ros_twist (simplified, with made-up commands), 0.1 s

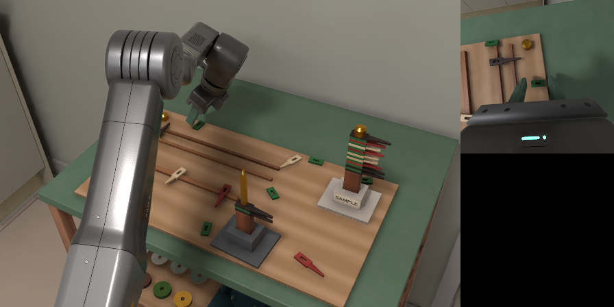R 792 139 868, 12 46 -88, 97 -25 0, 43. Base. Camera -165 -300 1655, 70 26 -66, 31 -95 -4

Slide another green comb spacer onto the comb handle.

twist: {linear: {x: -0.001, y: -0.003, z: -0.058}, angular: {x: -0.01, y: 0.00, z: -0.08}}
gripper: {position: 0.043}
cmd_vel: {linear: {x: 0.000, y: 0.000}, angular: {z: 0.00}}
